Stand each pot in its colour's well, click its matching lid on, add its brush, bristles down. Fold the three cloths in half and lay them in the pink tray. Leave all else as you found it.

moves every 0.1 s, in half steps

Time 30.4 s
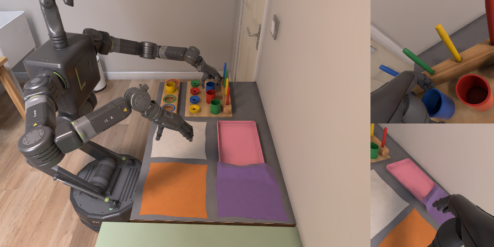C542 R479668421500600500599500512096t515488623i521606624m504606625r487607622l472604602e390629373 L524707561500600500402500479069t516495624i524410626m506412625r490460566l478461560e434668599

Lt499495500i500504500m500505500
Lt499495500i500504500m500505500
Lt500496500i500504500m500505500
Lt500496500i500504500m500505500
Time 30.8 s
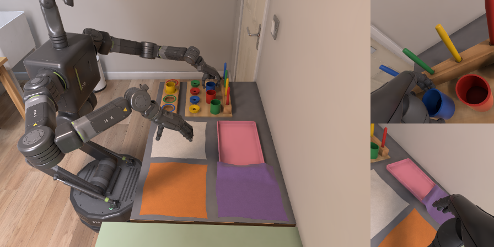C542 R479668421500600500599500512096t515488623i521606624m504606625r487607622l472604602e390629373 L524707561499600500402500479058t515490624i524415626m506418625r490460566l478461560e434668599

Lt500496500i500505500m500505500
Lt500496500i500505500m500505500
Lt500496500i500505500m500505500
Lt500501500i500505500m501500500
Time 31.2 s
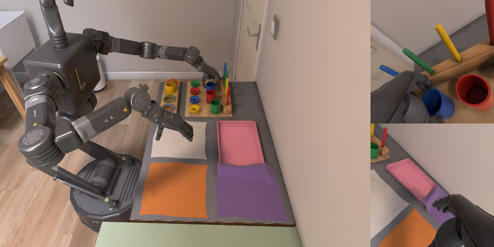C542 R479668421500600500599500512096t515488623i521606624m504606625r487607622l472604602e390629373 L524707561500600500402500479050t515486624i524421626m506423626r490460566l478461560e434668599

Li500505500
Lt500495500i499502500m500503499
Lt501485498i499504499m499508498r500500498l501499498
Lt502477496i499508498m499511497r500500497
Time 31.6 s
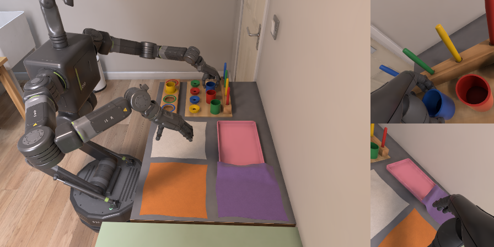C542 R479668421500600500599500512096t515488623i521606624m504606625r487607622l472604602e390629373 L524707561499600500402499479048t515486624i524422626m506424625r490460566l478461559e434668599

Lt502477496i499510498r500500497l501499497
Lt501477496i499512498m500512497r500500497
Lt501478496r500500497l500500498
Lr500500497l500500498
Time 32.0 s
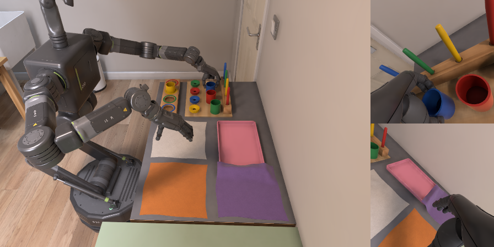C542 R479668421500600500599500512096t515488623i521606624m504606625r487607622l472604602e390629373 L524707561499600500402500479046t515485624i524423625m506424625r490460561l479460556e434668599

Lr500500497l500500498
L498496502
L498484502r500499497l500499498
L498470500
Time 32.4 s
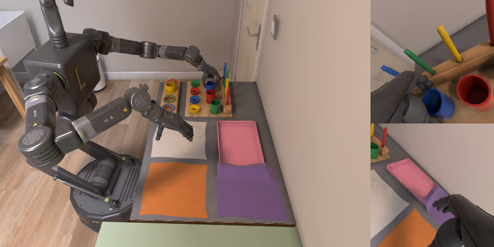C542 R479668421500600500599500512096t515488623i521606624m504606625r487607622l472604602e390629373 L524706561499600500402499479046t515485624i524423625m506425625r490460559l479460554e435668599

L498450500
L496440497r500499499l500499498
L485438490500502500500
L467446477500504500500
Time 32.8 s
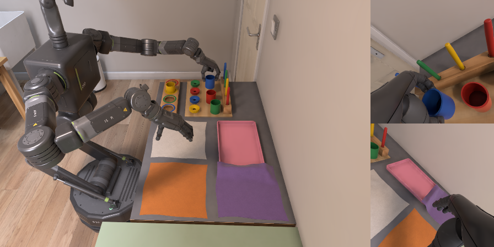C542 R479668421500600500599500512096t515488623i521606624m504606625r487607622l472604602e390629373 L522693559500600500402500480046t515485624i524423625m506425625r490458557l478458551e436665600

L446466464500504500500r499499499
L428488452500506500500
L419500444500508500500
L419500444500508500500e491510507
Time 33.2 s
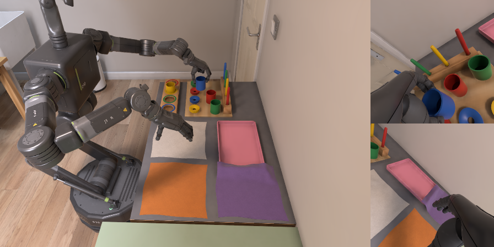C542 R479668421500600500599500512096t515488623i521606624m504606625r487607622l472604602e390629373 L507691549501600500401501485046t515485624i524423625m506425625r490458556l478458551e434666602

L419502444500506502500
L419502444500506502500
L419502442500508502500
L419502442500508502500
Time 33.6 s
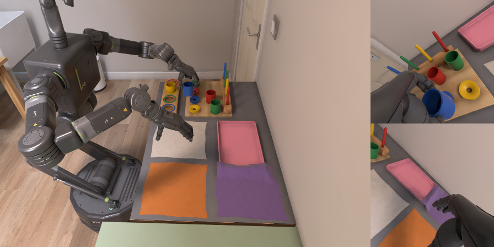C542 R479668421500600500599500512096t515488623i521606624m504606625r487607622l472604602e390630373 L492691538500600500401500489046t515485624i524423625m506425625r490458556l478458551e433669602

L421502443500508502500
L421502445500508502500
L423504447500506500500
L427510456500506500500
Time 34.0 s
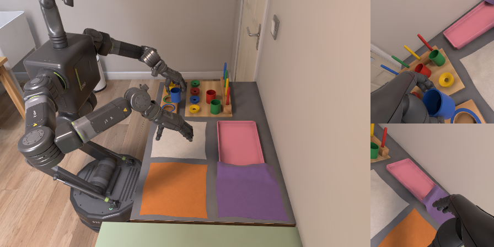C542 R479668421500600500599500512096t515488623i521606624m504606625r487607622l472604602e390630373 L474692525501600500400501495046t515485624i524423625m506425625r490458556l478458551e433674596

L440520469e498516486
L456526486
L472526498
L481522503500502502500
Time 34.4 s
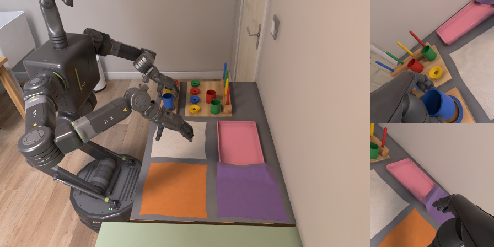C542 R479668421500600500599500512096t515488623i521606624m504606625r487607622l472604602e390630373 L466697522500600500400500496046t515485624i524423625m506425625r490458556l478458551e432677594

L492512503
hold
hold
Lt500477496
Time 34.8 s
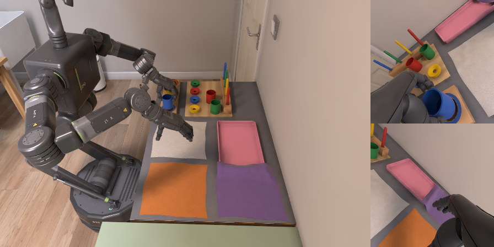C542 R479669421500600500599500512096t515488623i521606624m504606625r487607622l472604602e390630373 L465699522499600500400499497046t515485624i524423625m506425625r490458556l478458551e431678595

L498498502
L497504504
L497512504
L497518504
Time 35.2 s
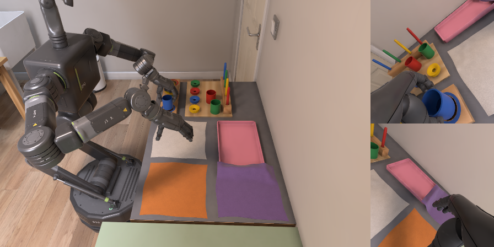C542 R479669421500600500599500512096t515488623i521606624m504606625r487607622l472604602e390630373 L465701522499600500400499497046t514485624i524423625m506424625r490458556l478458551e430678595

L498520502
L498520502
L498520502
L498516502
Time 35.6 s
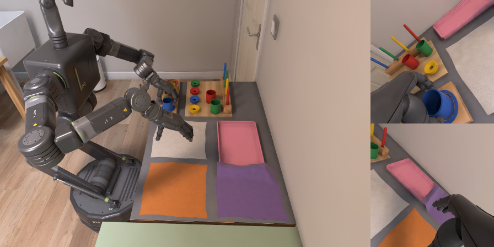C542 R479668421500600500599500512096t515488623i521606624m504606625r487607622l472604602e390630373 L465706522499600500400499497046t514485624i524423625m506424625r490458556l478458551e428680596

L498510500
hold
L498500502t503477496i499511499
hold
